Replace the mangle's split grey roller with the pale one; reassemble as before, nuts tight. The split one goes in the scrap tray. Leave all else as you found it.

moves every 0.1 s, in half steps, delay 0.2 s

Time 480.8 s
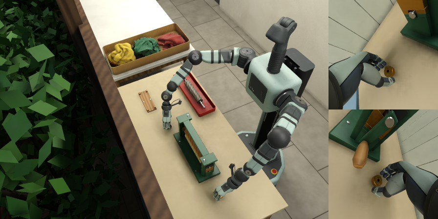C551 R475864508500600499487499401039t513513604i518565605m503565605r489565602e523777571 L543864390500600501592500538039t513487604i517435605m503435606r489435602e599753407

Rt500504500i500495500m500495500r500495500 Lt500496500i500506500m500506500r500505500
Rt500503500i500495500m500495500r500495500 Lt500496500i500506500m500506500r500505500
Rt500504500i500499500m500495500r500495500 Lt500501500i500501500m500506500r500505500
Rt500499500i500501500m500495500r500495500 Lt500494499i500504499m501502499r500506500
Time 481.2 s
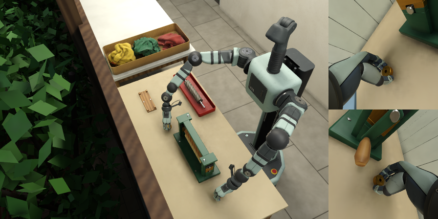C551 R475866508500600498488498401028t513518604i518559605m503559605r489559602e523778570 L543865390500600501592500538028t513482605i517441606m503442606r489441602e598755407

Ri500501500m500498500r500495500 Lt501486497i500507498m501502498
Rt500506499i500495499m500499499r500497500 Lt501483496i500508498m500502498
Rt501513497i500492498m500499499 Lm500504498
Rt501510498i500495499m500500499 Lt500485496i500510497m500506498r500502500
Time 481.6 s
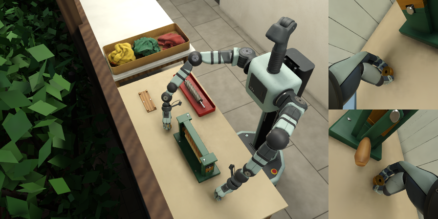C551 R474866508500600498487499401027t513517604i518559605m503555606r489553602e523778570 L543865390500600501592500538025t513482605i517444605m503444606r489448602e598755407

Rt501510498i500494499m500498499 Lt500485496
Rt501511498i499492498m500497499 Lm500507498
Lt501484496
Rm500496499
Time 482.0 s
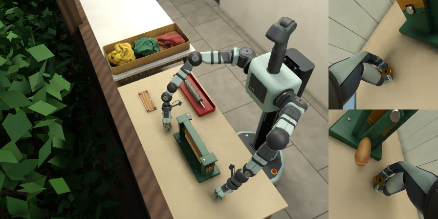C551 R474866508500600499487499401024t513520604i518558605m503556605r489551602e523779570 L543865390500600501592500538024t513480604i518444605m503444605r489450602e598755407

Lt502483496m501507498
hold
Rt501512497i500491498
R504494501t501513497 L502494501
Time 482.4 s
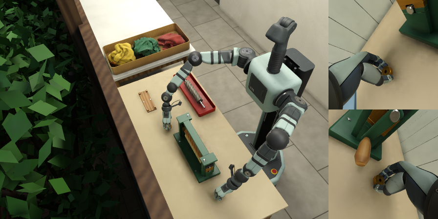C551 R474866508500600498487499401024t513520604i517557605m503555605r489551602e523778570 L543865390500600501592500538023t513480604i518444605m503444606r489450602e598755407

R506472499500494500500 L499476504
R507444500500488500500e502476504 L496454509500498500500
R512416497500476500500t501514497 L489430522
R518400496500468500500t501515496i500490497 L485414531500496500500
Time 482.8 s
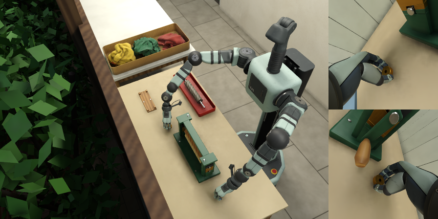C551 R475864508501600499489499401023t513520604i518557605m503555605r489551602e523777570 L543864390500600501592500538023t514480605i518444605m503444606r489450602e599753407

R519390494500462500500t501516496i499489497m501496499 L478404536
R521392495500460500500 L477404538500496500500
R520394493500460500500i499489497 L477404538498496499500
R524394491500460500500 L477406538498496499500e514444542
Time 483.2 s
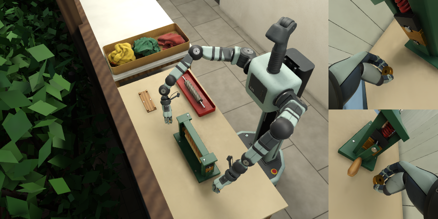C551 R477845507501600499510499401023t512521604i518557605m503555605r489551602e524766571 L539847396499600501591500540023t514480605i518444605m503444606r489450602e601740413

R535400486500460500500 L476406539500496500500e515450543
R547408483500460500500 L475406541
R563424475500458500500 L471410546500496500500
R575438468500460500500 L469418549
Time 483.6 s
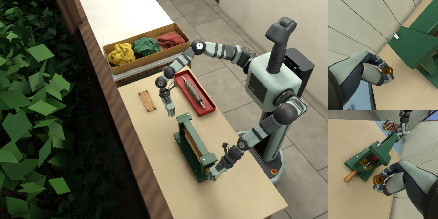C551 R482824505501600498538498408023t512521604i518557605m504555605r489551602e527753567 L534828403500600500590500543023t514480605i518444605m503444606r489450602e605728422

R576450467500464500500 L469430549500496500500
R571460471500468500500 L471446546
R559478477500474500500 L476470539500498500500
R544496480500480500500 L479488532
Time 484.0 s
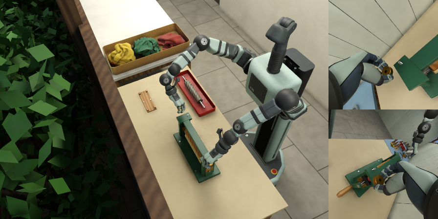C551 R496810498501600499563498422023t512521604i518557605m504555605r489551602e531743563 L527811413499600500589500545023t514480605i518444605m503444606r489450602e606719433

R525510489500488500500 L489504519
R511514495 L497512508
R504510501
R504502501500500500500
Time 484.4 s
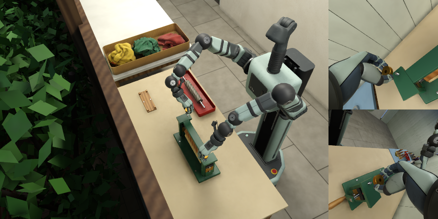C551 R505808494501600499574499433023t512521604i518557605m504555605r489551602e533740561 L523808420500600500589500546023t514480605i518444605m503444606r489450602e603718438

hold
hold
R502498501
hold
